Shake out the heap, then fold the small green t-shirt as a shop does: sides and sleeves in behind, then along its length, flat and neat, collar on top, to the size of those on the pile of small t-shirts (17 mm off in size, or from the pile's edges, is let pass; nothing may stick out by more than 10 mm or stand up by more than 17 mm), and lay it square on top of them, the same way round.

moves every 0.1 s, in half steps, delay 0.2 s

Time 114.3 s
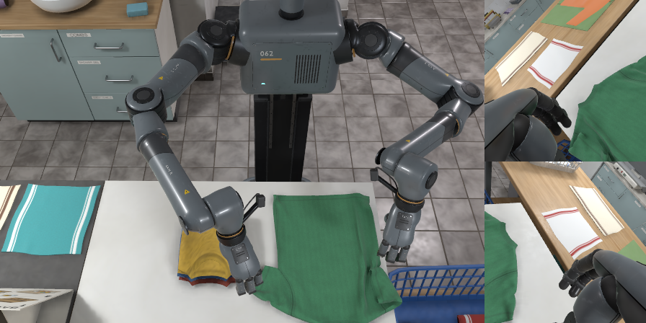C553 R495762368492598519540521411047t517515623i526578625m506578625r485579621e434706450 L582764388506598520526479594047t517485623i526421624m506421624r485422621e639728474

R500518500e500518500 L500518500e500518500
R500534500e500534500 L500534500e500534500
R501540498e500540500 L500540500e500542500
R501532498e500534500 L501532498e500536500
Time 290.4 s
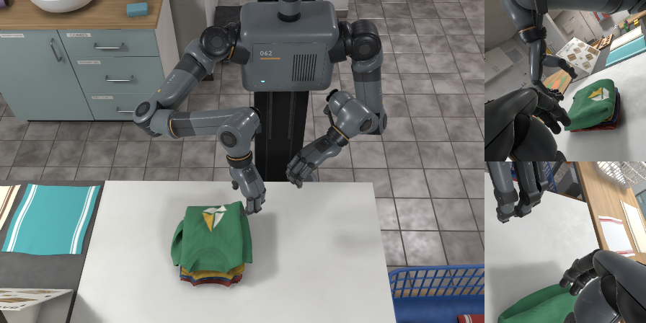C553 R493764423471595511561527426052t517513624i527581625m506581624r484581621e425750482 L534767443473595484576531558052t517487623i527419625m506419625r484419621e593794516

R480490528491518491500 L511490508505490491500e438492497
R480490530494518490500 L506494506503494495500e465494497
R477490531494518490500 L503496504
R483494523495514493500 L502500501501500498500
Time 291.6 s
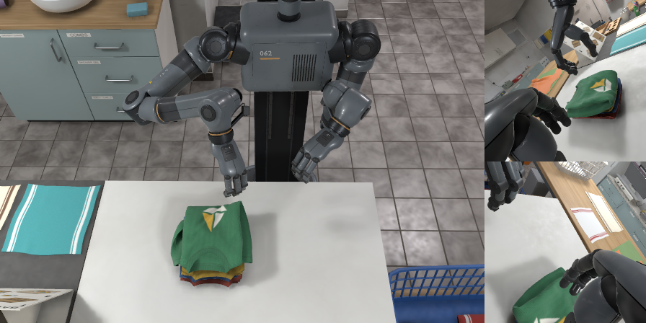C553 R485761434486599507544513411052t517513624i527581625m506581624r484581621e415753498 L537765446481597487571522567052t517487623i527419625m506419625r484419621e569794518

B478500500
B491500499
B500500494
B502500487
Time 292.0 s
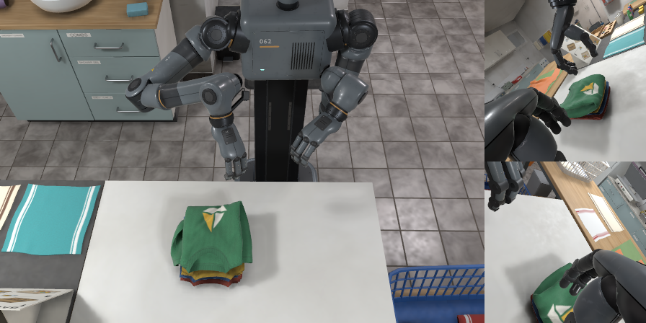C553 R485759449486599506544512411052t517513624i527581625m506581624r484581621e415753509 L537763461481597486571523566052t517487623i527419625m506419625r484419621e569794529

B501500479
B500500471
B499500464
B499500458
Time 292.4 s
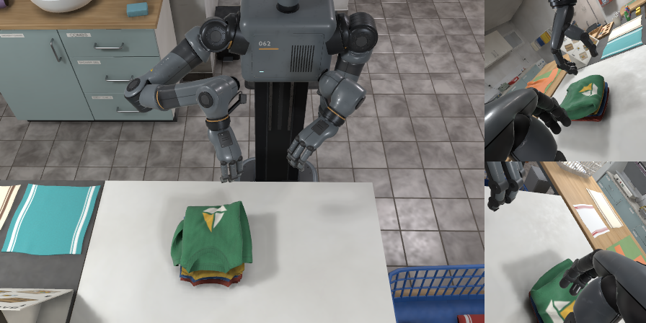C553 R481761447486599508541513410052t517513624i527581625m506581624r484581621e413753513 L534765457481597488573522564052t517487623i527419625m506419625r484419621e568794528

R497502496 L498502495 B500500453
B501500448
B500500442
B500500437
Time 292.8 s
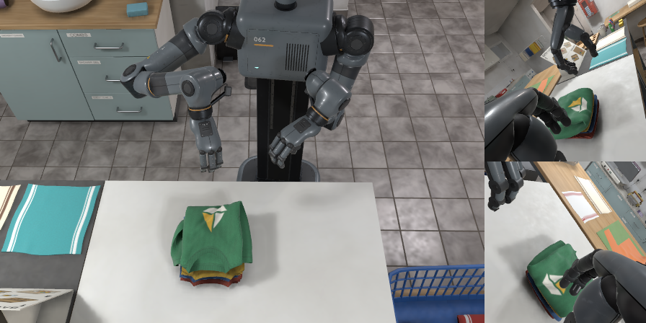C553 R467760455487599509530513405052t517513624i527581625m506581624r484581621e407753528 L520764458480597490581522555052t517487623i527419625m506419625r484419621e563794523

B500500432
L499500502 B500500428
B500500424
B500500422
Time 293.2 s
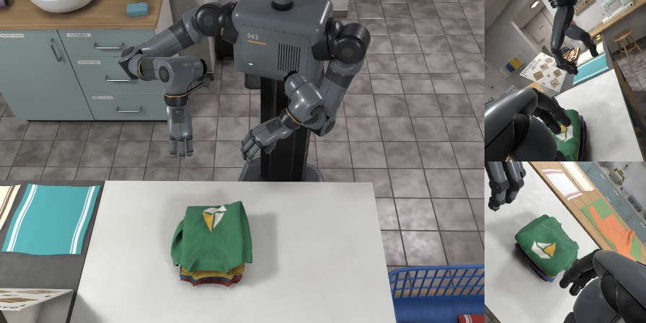C553 R447760468489599512512513401052t517513624i527581625m506581624r484581621e402753551 L500764461478597494589522539052t517487623i527419625m506419625r484419621e555794517

R499500502 B500500419
B500500417
B500500416
B500500415
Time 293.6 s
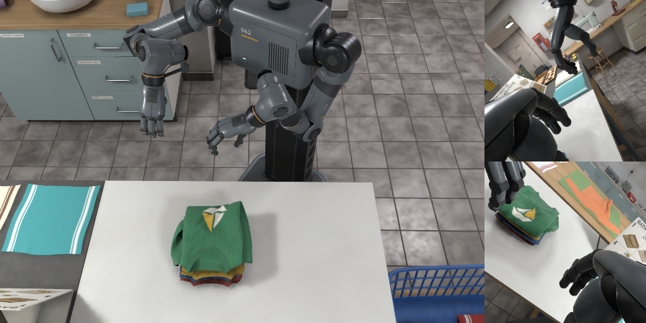C553 R426760489492599514488513402052t517513624i527581625m506581624r484581621e402753580 L476764470477597499596522517052t517487623i527419625m506419625r484419621e542794512

B500500415
B500500416
B500500418
B500500420
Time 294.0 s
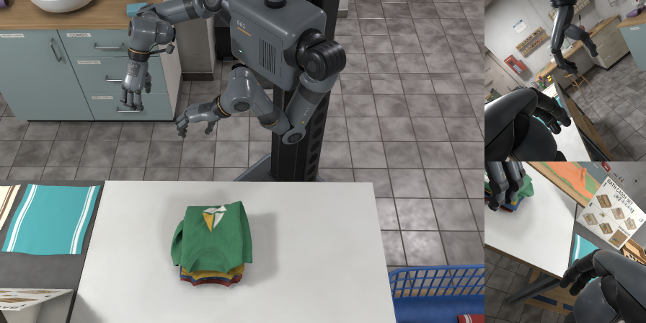C553 R410760517496599515464513408052t517513624i527581625m506581624r484581621e410753611 L454764486478597505597522492052t517487623i527419625m506419625r484419621e528794510

B500500423
B500500425
B500500429
B500500434
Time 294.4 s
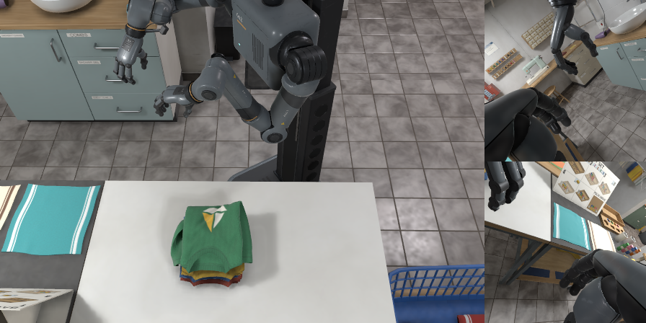C553 R402760547500599516443513419052t517513624i527581625m506581624r484581621e424753638 L437764506480597510592522469052t517487623i527419625m506419625r484419621e515794511

B500500439
B500500445
B500500450
B500500456
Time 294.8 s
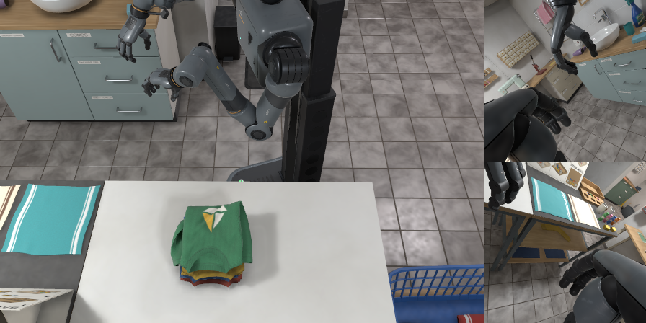C553 R400760573503599515427513433052t517513624i527581625m506581624r484581621e441753657 L427764525482597514584522451052t517487623i527419625m506419625r484419621e504794514

B500500462
R499500497 L501500498 B500500469
B500500476
L499500497 B500500483
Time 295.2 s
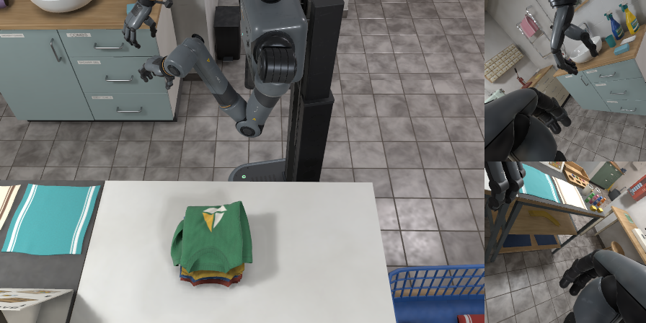C553 R402760590505599515419513443052t517513624i527581625m506581624r484581621e455753668 L422764540484597516576522439052t517487623i527419625m506419625r484419621e497794518

L500500496 B500500490
R501498498 B502500496
B509500500
R499500497 B522500501
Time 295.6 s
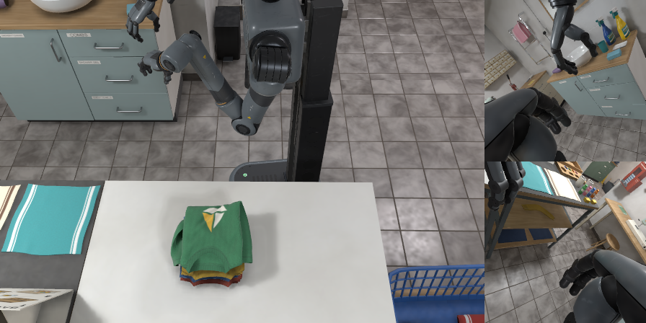C553 R404760597506599515416513448052t517513624i527581625m506581624r484581621e460753672 L421764545485597517573522435052t517487623i527419625m506419625r484419621e494794520

B536500501
B547500500
B555500500
B560500499
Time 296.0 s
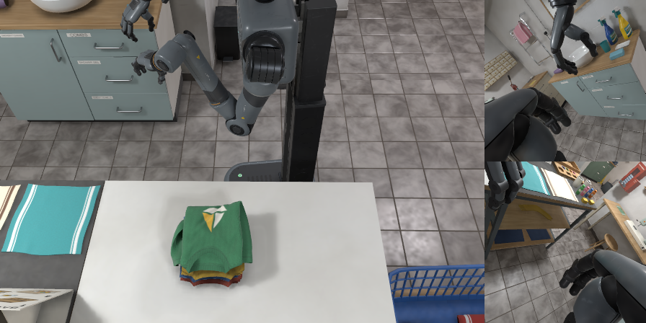C553 R397760596505599515415512448052t517513624i527581625m506581624r484581621e451753671 L413764544485597517573523435052t517487623i527419625m506419625r484419621e486794519

R500500500 B561500499
L502498501 B558500499
B552500500
B543500500
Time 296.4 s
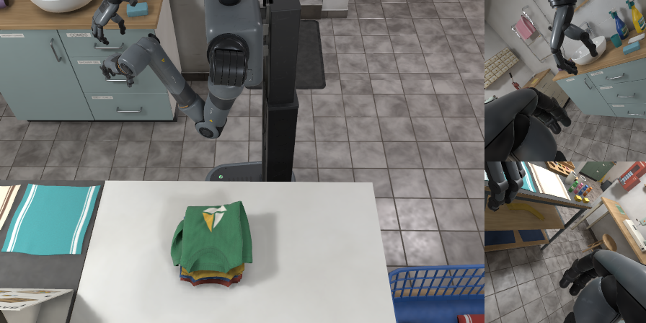C553 R370760593506599515416513448052t517513624i527581625m506581624r484581621e426753669 L386764542485597517573522435052t517487623i527419625m506419625r484419621e460794516

B531500500
B517500500
B506500501
B500500506
